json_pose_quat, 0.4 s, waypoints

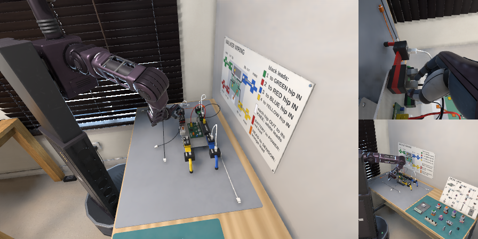R 344 -383 111, 54 -47 -70, 82 48 31, 10, tips 12 24 105, 13 56 105, 5 37 60, -9 34 52, -18 33 47. Base. Camera -259 -829 646, 64 49 -60, 56 -82 -8
{"arm": {"position": [0.344, -0.383, 0.111], "rotation": [0.384, 0.509, 0.769, -0.050], "gripper": 0.010, "thumb": [0.012, 0.024, 0.105], "index": [0.013, 0.056, 0.105], "middle": [0.005, 0.037, 0.060], "ring": [-0.009, 0.034, 0.052], "little": [-0.018, 0.033, 0.047]}, "base": [0.000, 0.000, 0.000]}

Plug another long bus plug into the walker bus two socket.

{"arm": {"position": [0.343, -0.381, 0.114], "rotation": [0.384, 0.509, 0.768, -0.050], "thumb": [0.013, 0.024, 0.104], "index": [0.013, 0.055, 0.105], "middle": [0.005, 0.037, 0.062], "ring": [-0.009, 0.034, 0.055], "little": [-0.018, 0.033, 0.049]}}
